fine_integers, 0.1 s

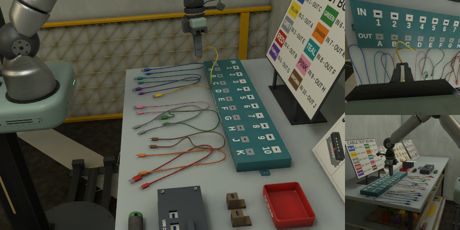R 579 112 132, 5 -20 -98, 13 -97 20, 9. Camera 432 -1041 656, 3 83 -55, 100 -7 -5
57900,11167,13238,29321,1946,537,886

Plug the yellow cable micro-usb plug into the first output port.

61411,13164,12389,29266,1134,4573,0
